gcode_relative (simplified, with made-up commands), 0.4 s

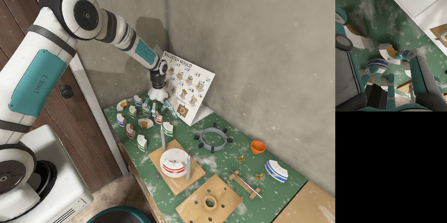R 611 160 73, -12 1 -99, -42 -91 4, 158, tips 0 -119 127, 27 -9 146, 69 95 129, -25 34 147, -40 -13 147. Base. Camera 207 -376 645, 50 56 -66, 71 -70 -6

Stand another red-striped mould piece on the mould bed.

G91 G1 X0.6 Y-1.3 Z-18.9
